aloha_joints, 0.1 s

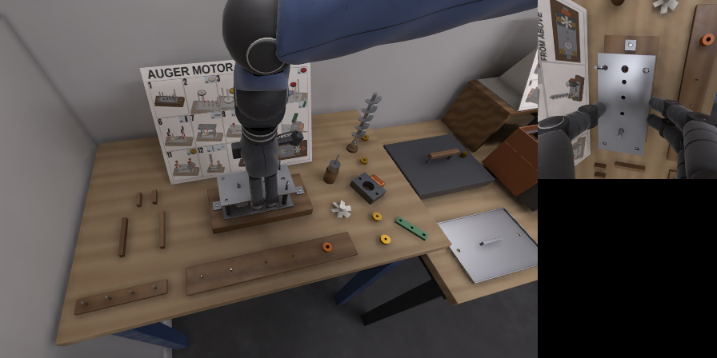R joints 106 24 -118 94 -67 6 -9, 844 -103 114, 11 -3 -99, -97 19 -12, 67, tips 0 -46 176, 15 43 178, -15 43 177. Torso joints 750. Base. Camera 530 34 588, 53 -28 -80, -42 -91 4
[1.848, 0.411, -2.060, 1.644, -1.167, 0.103, -0.158, 0.44, 0.000, -0.046, 0.176, 0.015, 0.043, 0.178, -0.015, 0.043, 0.177, 0.750, 0.000, 0.000, 0.000]

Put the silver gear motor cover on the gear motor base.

[1.842, 0.411, -2.061, 1.643, -1.163, 0.096, -0.159, 0.34, 0.000, -0.019, 0.170, 0.015, 0.023, 0.174, -0.015, 0.023, 0.174, 0.750, 0.000, 0.000, 0.000]
